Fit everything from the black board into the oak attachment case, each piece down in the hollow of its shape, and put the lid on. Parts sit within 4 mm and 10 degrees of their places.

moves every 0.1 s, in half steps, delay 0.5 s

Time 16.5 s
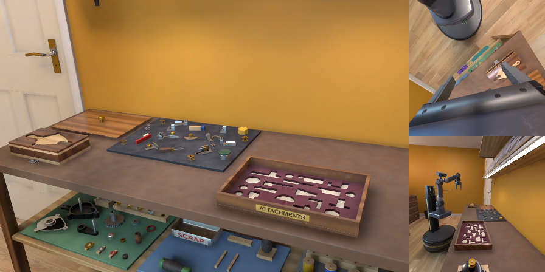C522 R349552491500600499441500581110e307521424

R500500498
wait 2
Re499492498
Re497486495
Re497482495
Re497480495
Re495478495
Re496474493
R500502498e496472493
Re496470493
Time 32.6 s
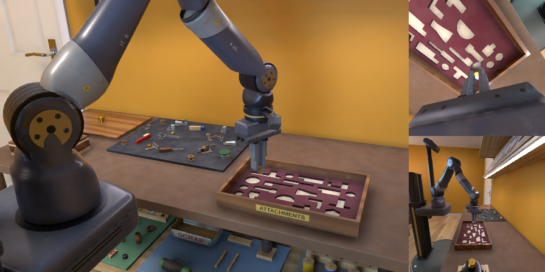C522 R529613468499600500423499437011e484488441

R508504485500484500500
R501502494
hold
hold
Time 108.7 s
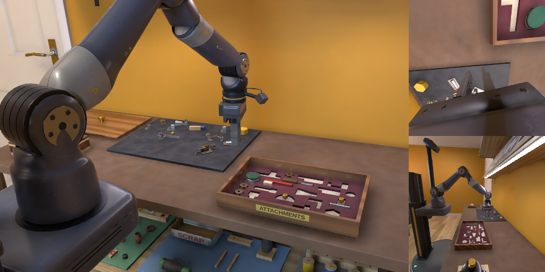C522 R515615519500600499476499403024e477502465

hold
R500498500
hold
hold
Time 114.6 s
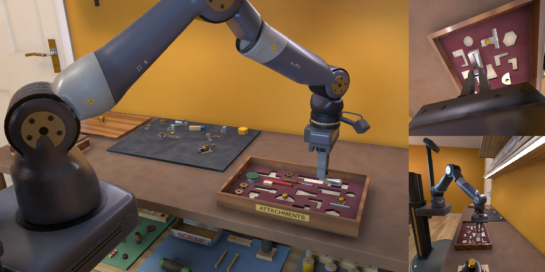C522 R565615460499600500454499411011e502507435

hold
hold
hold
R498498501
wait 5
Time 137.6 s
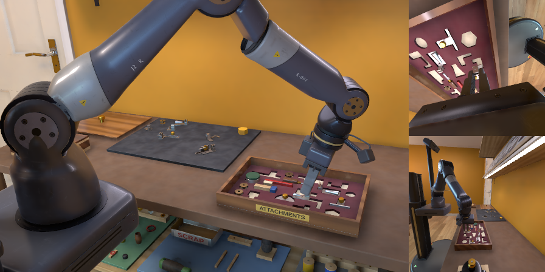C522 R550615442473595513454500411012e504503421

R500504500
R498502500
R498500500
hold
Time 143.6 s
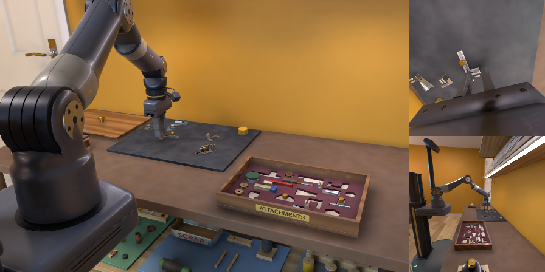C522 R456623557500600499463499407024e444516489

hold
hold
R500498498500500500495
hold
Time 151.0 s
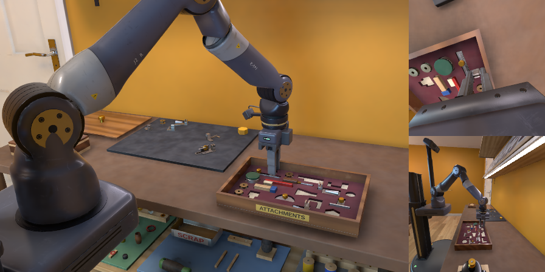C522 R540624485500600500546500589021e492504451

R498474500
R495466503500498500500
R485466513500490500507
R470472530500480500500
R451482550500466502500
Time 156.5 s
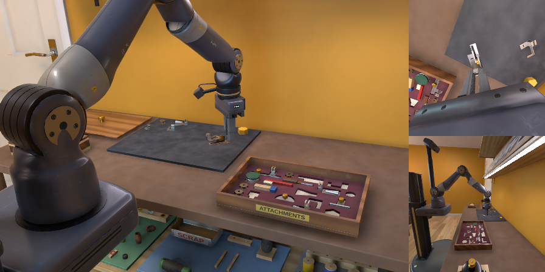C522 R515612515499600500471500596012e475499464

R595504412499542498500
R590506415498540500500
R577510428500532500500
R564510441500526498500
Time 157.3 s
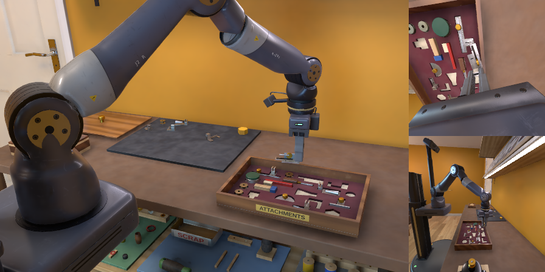C522 R557613477499600499532501595012e497506444

hold
R498498500
hold
hold
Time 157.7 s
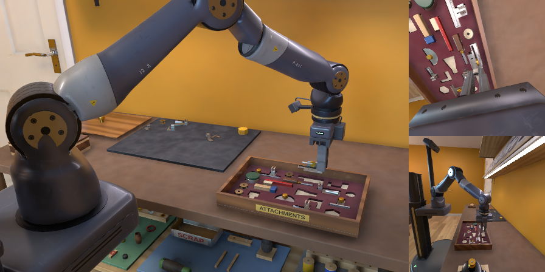C522 R567615468499600500546500589012e503511439

hold
R496496501
hold
hold
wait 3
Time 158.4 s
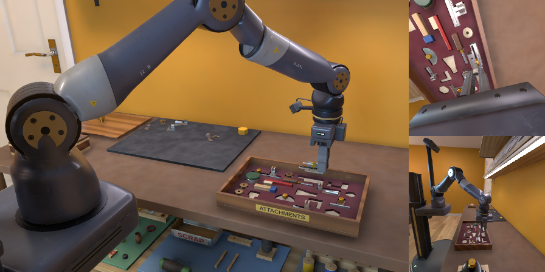C522 R568615468499600500546501589012e503511439

hold
R499512498
R500526498
R500530500
R498526500
R498520500
R499512498
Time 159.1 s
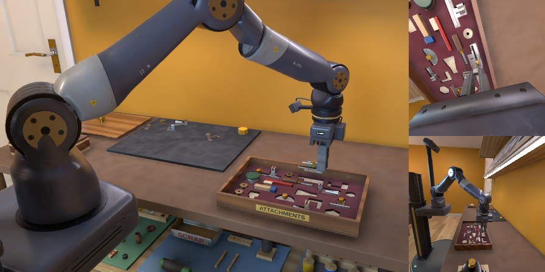C522 R567615469499600500546501589012e503511439

R498506500
R498506500
hold
hold
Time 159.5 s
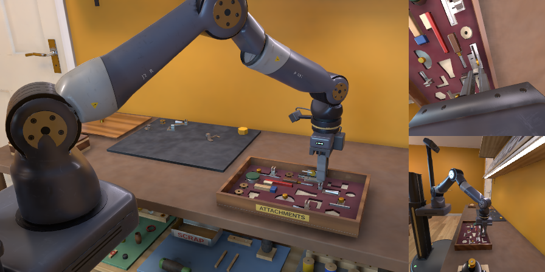C522 R567622468499600500546501589012e505515440

R499500498500500498510
R499500498500500498505
R498500500500500500500
hold
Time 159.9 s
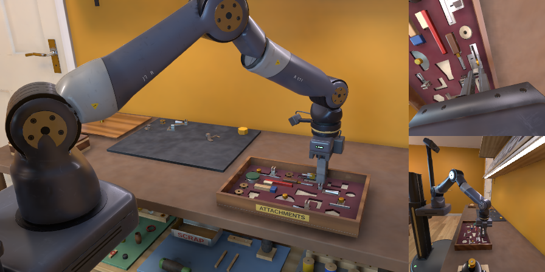C522 R567624469499600500546501589012e505516440

R498494500
R499484498
R498474500
R497466503500502500500
R487464513500504500507
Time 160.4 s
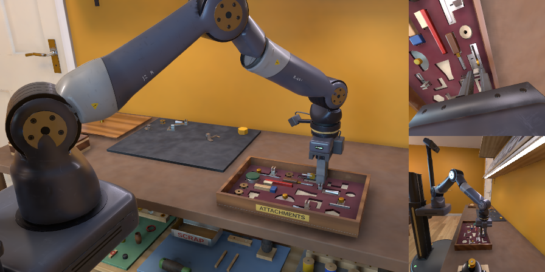C522 R567624468500600500546500589017e505516440

R471470528500506500500
R453480550500508500500
R438490571500512500500
R426496583500514500500
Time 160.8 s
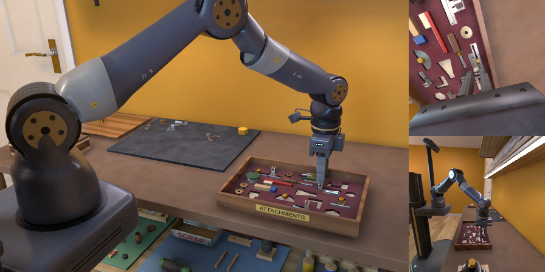C522 R567621468499600500546500589017e504514440

R422500586500514500500
R419498589500514500500
R421498588500516500500
R422498586502516500500
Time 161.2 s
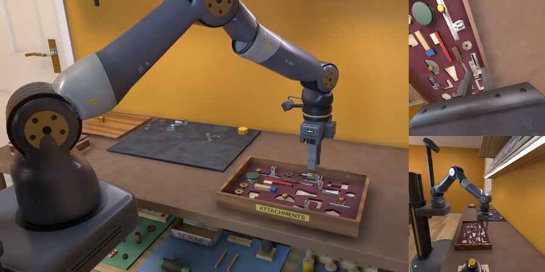C522 R561615475499600500550500587024e500509443

R422498586502514500500
R421498588502514500500
R421500588500516500500
R421500588500516500500
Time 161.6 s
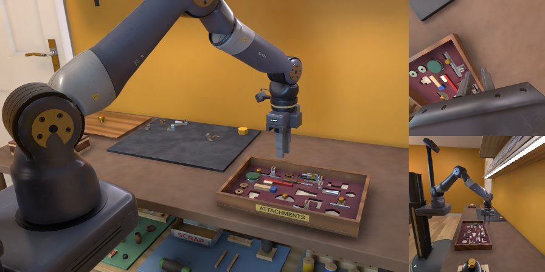C522 R545615494500600499559501581024e491506454

R421498590502514500500
R422500586502514500500
R422504584500514502500
R427506579500514502500
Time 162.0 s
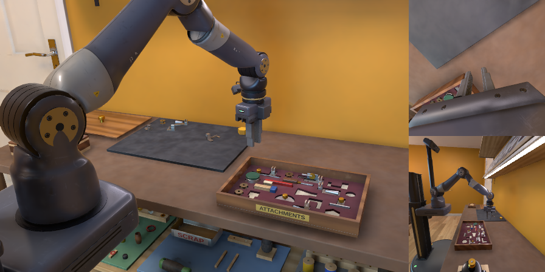C522 R528615514500600500568500573024e482506464

R440506568502512500500
R458506545502508500500
R477504525
R489502510500502500500
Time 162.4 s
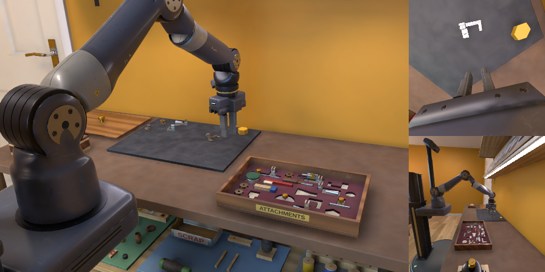C522 R510615534500600500576500565024e472510474

hold
hold
hold
hold
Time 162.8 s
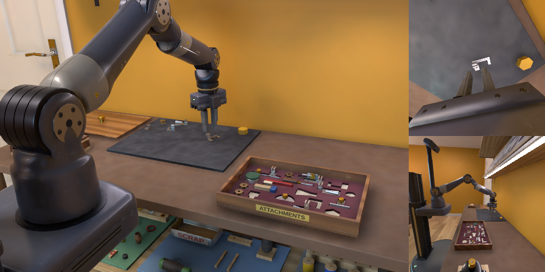C522 R497617549500600499582501558024e465517482

hold
R502498499
R503498497
hold
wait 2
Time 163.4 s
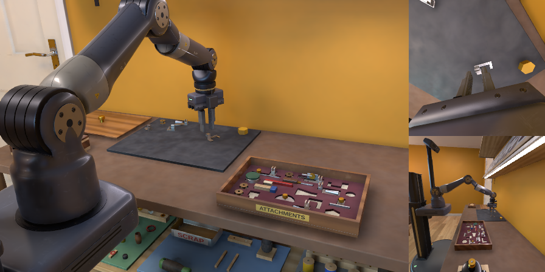C522 R496617550500600499582501557024e465518483

R500508498
R500518498
R500524498
R500522500
R498514500
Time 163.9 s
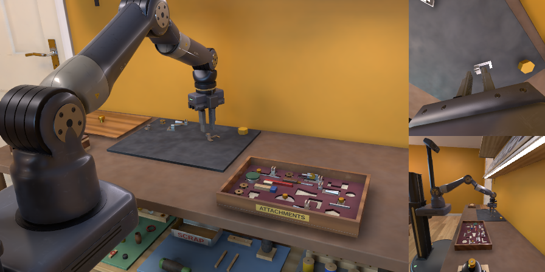C522 R496617550500600499582501557024e465518483

R499508498
hold
R500500498
R500500498502500500484
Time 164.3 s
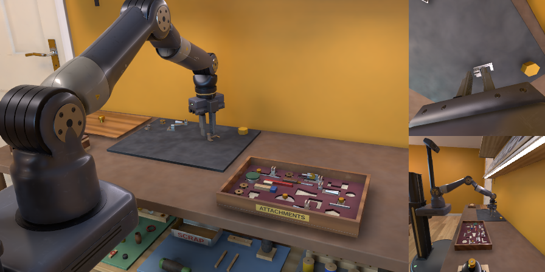C522 R496622550500600499582501557024e465520484

hold
hold
hold
hold
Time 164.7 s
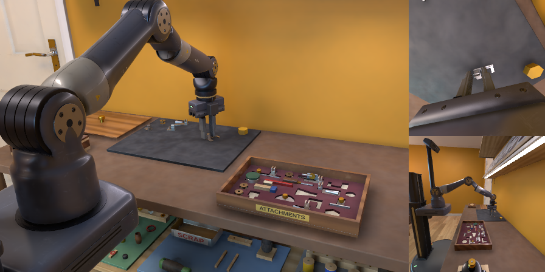C522 R496623550500600499582501557024e465522484

R500498498500500500495
hold
hold
R499486498
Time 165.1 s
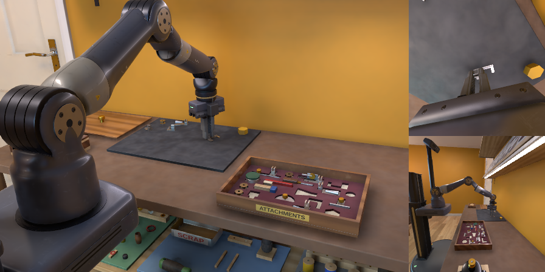C522 R496624550499600500582501557012e466522484

R499474498
R501462496
R506456491500496500500
R522458477500486500500
R537470459500474500500
R556484439500460500500
R572494423500450500500
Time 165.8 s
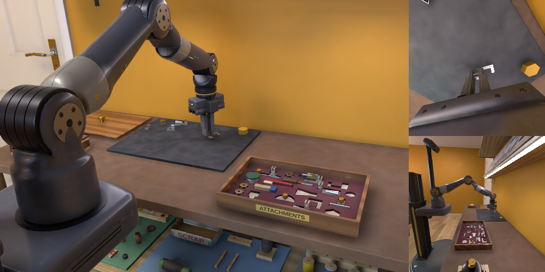C522 R496620550499600500582501557011e465520484

R578498414500446500500
R581498411498442500500
R581496411498440500500
R579498412500442500500
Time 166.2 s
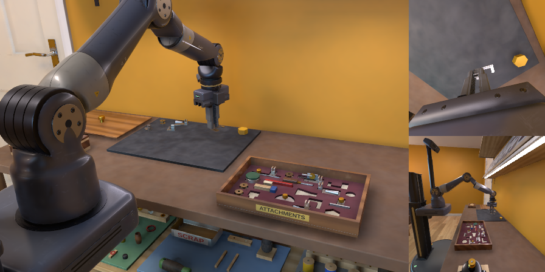C522 R502613544499600500573500569011e467513480

R581498412500442498500
R581500411500442498500
R579500412500442500500
R581498411498440500500
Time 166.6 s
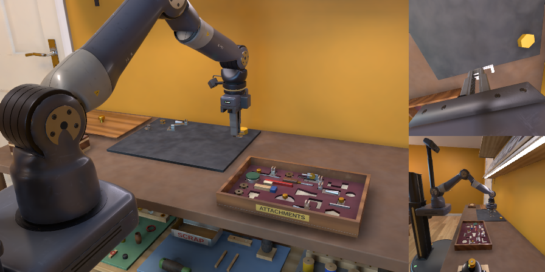C522 R520612525499600499538501593011e476507470

R581498412498440500500
R581498411500442500500
R579498412500442500500
R581500411500440498500
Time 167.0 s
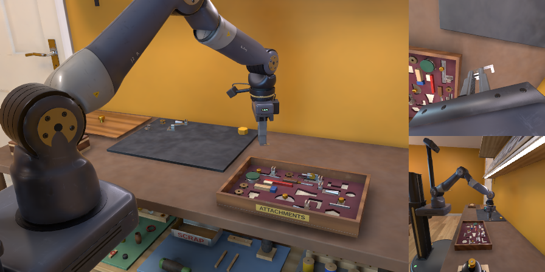C522 R537612506499600500495500600011e485505460

R579504412500442498500
R578506414500444498500
R565508425498450500500
R551510442498460500500
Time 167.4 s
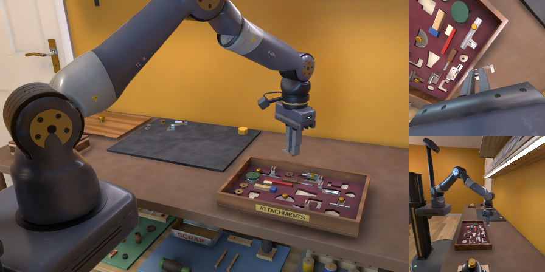C522 R555612486499600500452499588011e495507450

R534508463500474498500
R515504481500488498500
R503500495
hold
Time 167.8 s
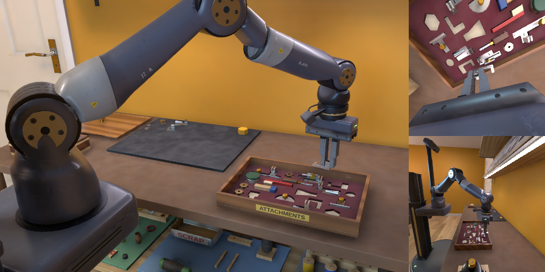C522 R573614468499600500419499559011e504513439

R498498500500500500500
hold
hold
hold
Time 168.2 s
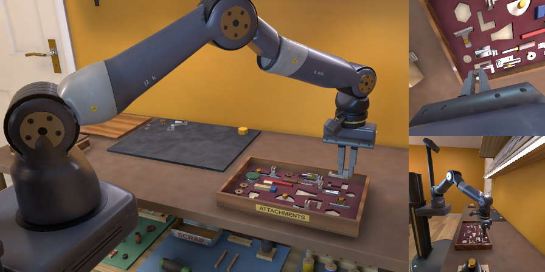C522 R579615461500600500411500545011e508519435

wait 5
R496498501
hold
R498498500
hold
hold
hold
hold
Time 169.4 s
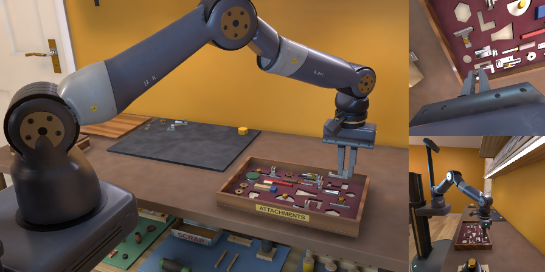C522 R579615461499600500411500545011e508519435

hold
R498512500
R498524500500498500500
R498528500
R500524500
R498520500
R498512500
R499506498
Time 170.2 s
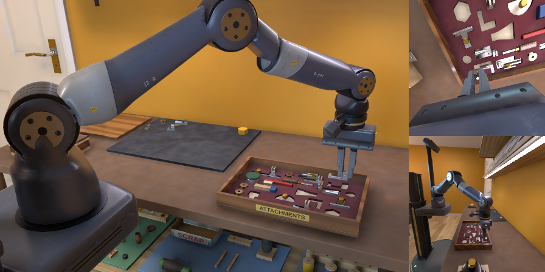C522 R579618461499600500410499545011e509520435

R499504498
R498502500
R498500500
hold
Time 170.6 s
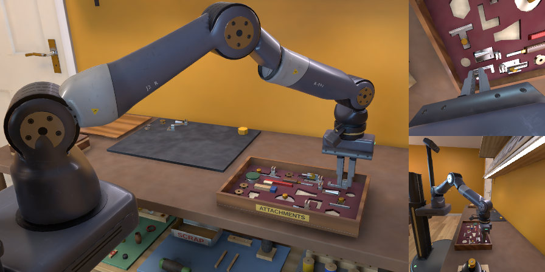C522 R579623461499600500410499544011e510523436

hold
R498500500500500500510
R498500500500500500505
hold
hold
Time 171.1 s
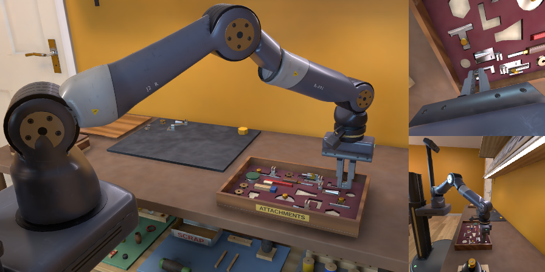C522 R579624461499600500410500544011e510524436

R498492500
R498484500
R498474501502502499500
R497466503504502499500
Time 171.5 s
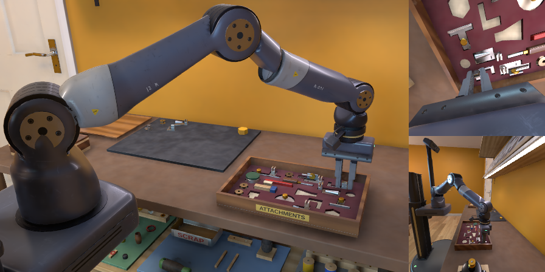C522 R579624461499600500410499544016e510524436

R490462516505502497524
R479470536505504497500
R466480564505506497500
R452490587507508498500
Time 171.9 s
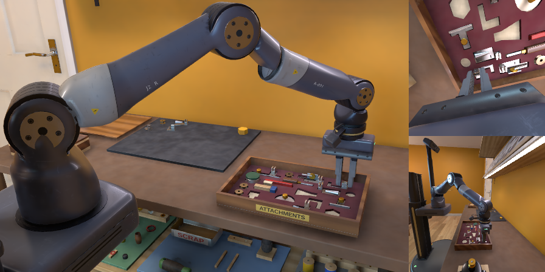C522 R579622461499600500410500544016e510523436

R445496602507510496500
R441498607507512496500
R441498609509512496500
R441498607510512494500
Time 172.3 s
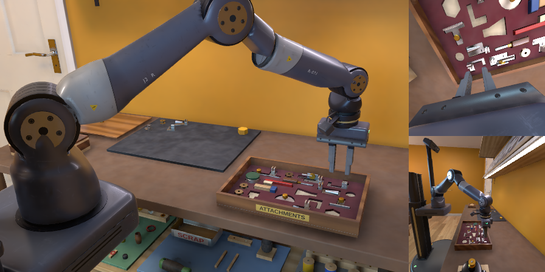C522 R576615467501600504412500547031e507517436

R441498607508512494500
R441498609508512494500
R441498609510510494500
R441496609509510496500
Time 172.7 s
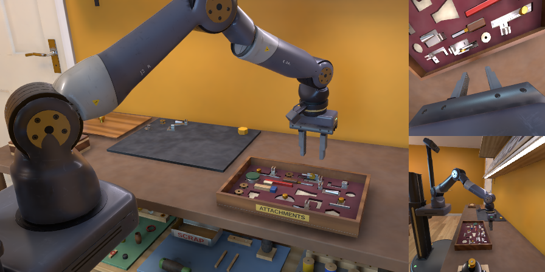C522 R564615490505600508416500554040e500513447

R441496607507512496500
R441498609508512494500
R441500607508512494500
R444502604505512495500
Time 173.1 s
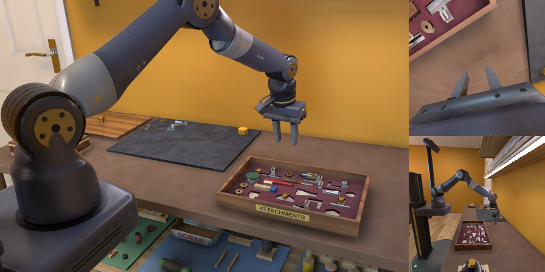C522 R551615514511598513421500561040e492512458

R447504598505510497500
R455506584505508497500
R468504556503506497500
R482502531
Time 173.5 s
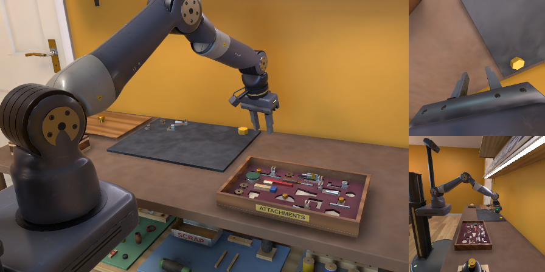C522 R538615539516597518427500568040e483516470

R493500513502500499500
hold
hold
hold
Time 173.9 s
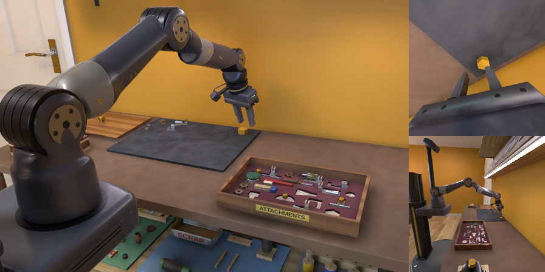C522 R528616559520596519432500573040e476526480

hold
hold
R501498496
hold
hold
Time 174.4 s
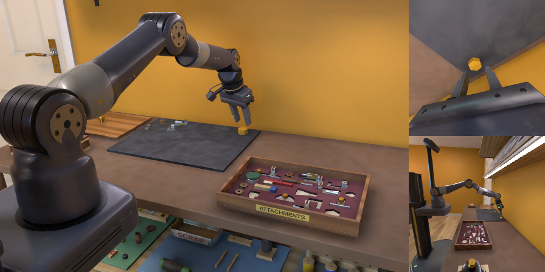C522 R526617562522596519433500574040e474529482

R500498498
hold
R500500498
R500510498
R500520498
R500526498
R500524500
R499516498
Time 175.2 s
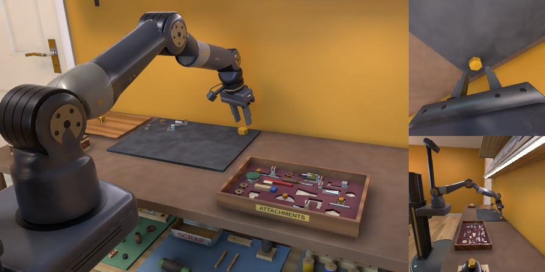C522 R527616562522596519433500574040e474529482

R499510498
hold
hold
R500498498500500500482
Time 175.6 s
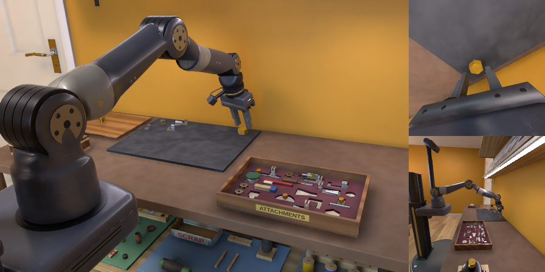C522 R527621562521596519433500574040e474532483

hold
R499498498
hold
hold
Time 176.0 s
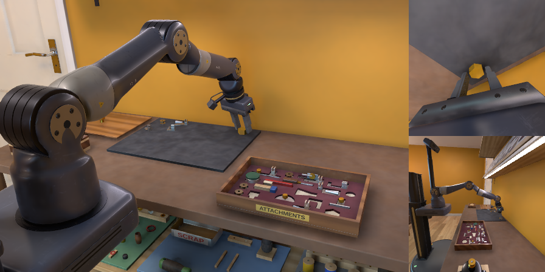C522 R527624562522596519433500574040e475534483

R500498498500500500493
hold
hold
R500486498
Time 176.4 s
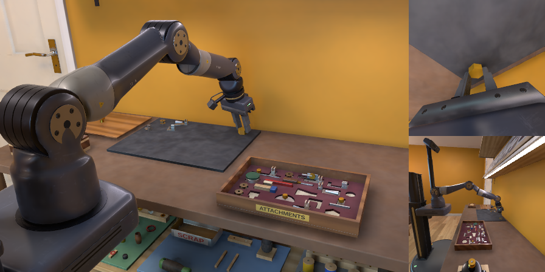C522 R527623562521596519433500574029e475534483

R500474498502502500500
R499462496502502500504
R501456488500500500500
R509458469500496500500
R518470443500494500500
R525482413500494500500
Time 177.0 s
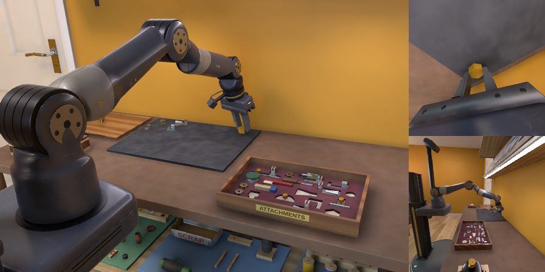C522 R527622562522596519433500574029e474533483

R531492390500492500500
R535498381500490502500
R536498377498490501500
R537498373498490500500
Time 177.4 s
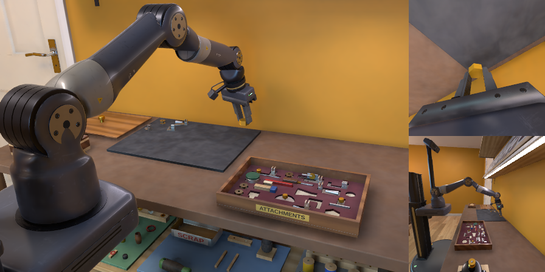C522 R528613557521596520432500573029e474524480

R536498377500490500500
R536498375500490500500
R536500377498490500500
R536500375498490500500
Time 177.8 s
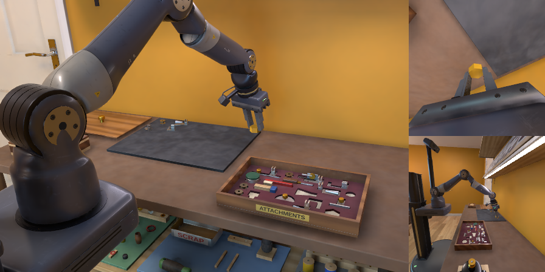C522 R535612533519596522427499568029e479509469

R536498377500490500500
R536498375500490500500
R536498375500490500500
R534500376498490500500
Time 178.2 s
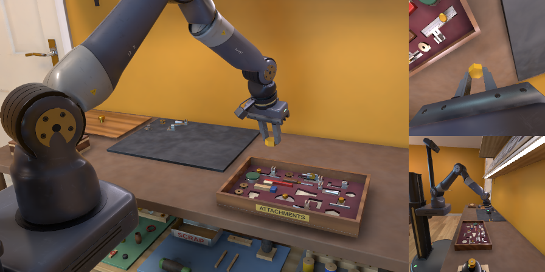C522 R543612506518596523422499562029e485499455

R534502375498490500500
R535504379500490500500
R535506379500490500500
R529508396498492500500
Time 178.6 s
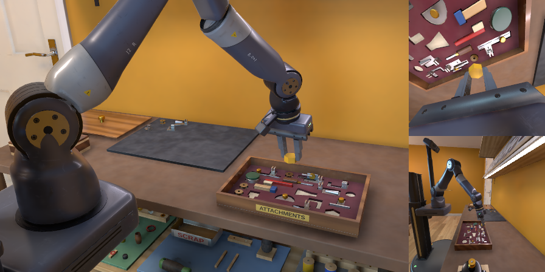C522 R552612478516596525417499556029e491494440

R522510417498494500500
R515508448500496500500
R506506475500498500500
hold
